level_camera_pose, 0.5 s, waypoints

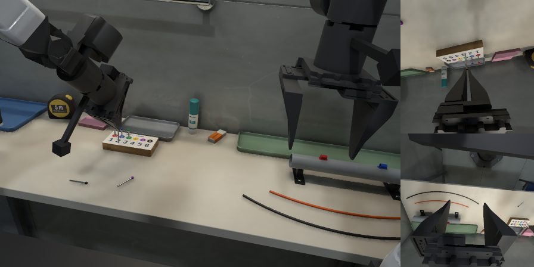R 170 182 313, -2 100 -1, -98 -2 17, 75. L -168 310 568, 24 69 68, -93 -3 35, 4. Camera 382, 3 49 87, 100 -7 0
R543545328498600499402498517075 L458578392524569568407497535004

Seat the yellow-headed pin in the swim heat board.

L465576399533565569412494547000
